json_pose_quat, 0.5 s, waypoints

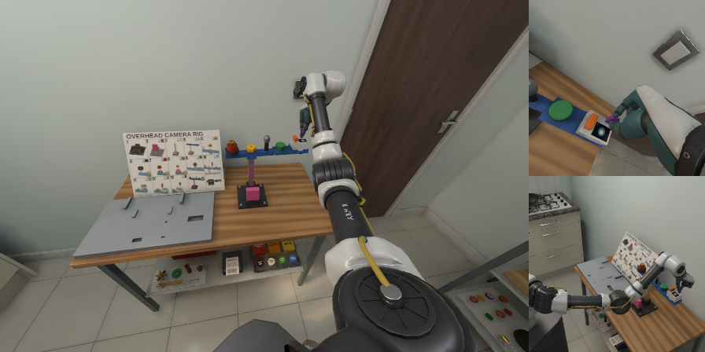R 510 -664 326, -2 4 -100, 86 -51 -4, 0, tips 15 37 124, 16 54 125, 6 45 63, -10 43 56, -22 42 51. Base. Head -41 36. Camera 94 -63 645, 56 -53 -63, -66 -75 5
{"arm": {"position": [0.510, -0.664, 0.326], "rotation": [0.022, -0.869, -0.494, -0.002], "gripper": 0.000, "thumb": [0.015, 0.037, 0.124], "index": [0.016, 0.054, 0.125], "middle": [0.006, 0.045, 0.063], "ring": [-0.010, 0.043, 0.056], "little": [-0.022, 0.042, 0.051]}, "base": [0.000, 0.000, 0.000], "head": [-0.717, 0.629]}

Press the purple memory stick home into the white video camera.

{"arm": {"position": [0.510, -0.664, 0.321], "thumb": [0.019, 0.065, 0.111], "index": [0.022, 0.028, 0.111], "ring": [-0.010, 0.043, 0.055], "little": [-0.021, 0.042, 0.051]}, "head": [-0.715, 0.629]}
